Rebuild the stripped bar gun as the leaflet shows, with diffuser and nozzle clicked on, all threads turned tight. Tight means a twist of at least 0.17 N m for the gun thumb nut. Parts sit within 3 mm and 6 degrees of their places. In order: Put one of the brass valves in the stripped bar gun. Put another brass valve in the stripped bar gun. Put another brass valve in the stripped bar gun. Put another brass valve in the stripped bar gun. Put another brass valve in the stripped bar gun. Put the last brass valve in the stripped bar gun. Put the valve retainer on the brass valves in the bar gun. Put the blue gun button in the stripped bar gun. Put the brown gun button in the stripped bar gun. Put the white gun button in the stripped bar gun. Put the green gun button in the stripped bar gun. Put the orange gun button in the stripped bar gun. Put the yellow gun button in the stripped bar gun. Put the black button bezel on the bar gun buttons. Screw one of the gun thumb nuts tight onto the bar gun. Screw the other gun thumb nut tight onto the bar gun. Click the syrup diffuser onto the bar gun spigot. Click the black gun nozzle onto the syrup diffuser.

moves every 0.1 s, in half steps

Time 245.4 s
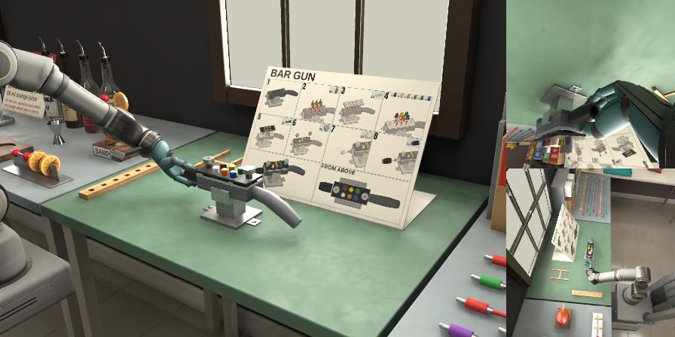C522 R462611516580500439530587540023t510521604i519558605m503556604e376541489

hold
R500500500
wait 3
Rt504528490i499485496m501487495
Rt501508498i500495499m501496499
Rt500499500i500501500m500501500
Rt500499500i499501500m500501500
Rt500499500i499502500m499502500
Rt500499500i499502500m500502500
Rt501494500i500506500m500506500
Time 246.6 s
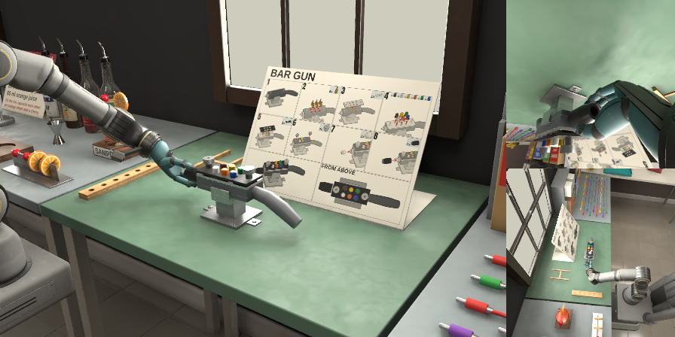C522 R462612516580500439530587540030t510518604i519561606m503559605e376541489

Rt502489500i500511500m501512500
Rt502488500i501512500m501513500
Rt501492500i501507500m502509500
hold
Rt501499500
R496500505
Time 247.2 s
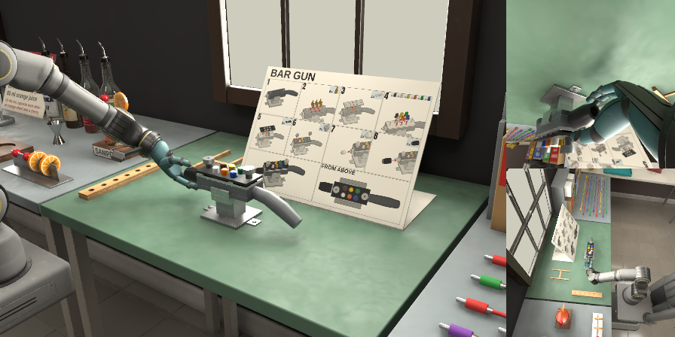C522 R462612516580500439530587540055t512505604i520573606m505573605e376541489

R475500521
R453496536
R444484544
R445468542
R450450539502502501500
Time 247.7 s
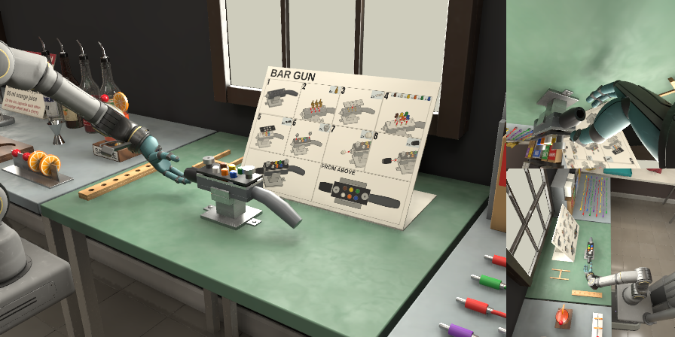C522 R455610522580500439530587540055t513505604i520573606m505573605e374540489

R450440537
R456440535500500500500
R464448530
R477466517
R490482509
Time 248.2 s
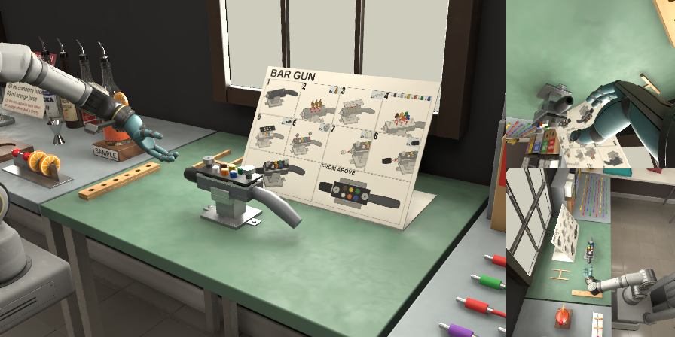C522 R445599529580500440530586540055t513505604i520573606m505573605e370539487

hold
hold
hold
hold
hold
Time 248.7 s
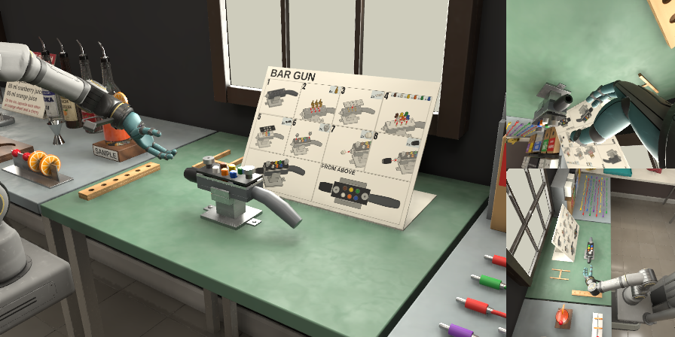C522 R445598530580500439530586540055t513505604i520573606m505573605e370539487

hold
hold
hold
hold
hold
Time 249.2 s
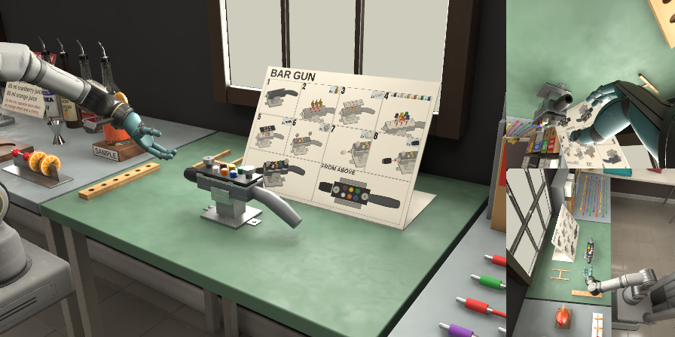C522 R445598530580500439530586540055t513505604i520573606m505573605e370539487

done
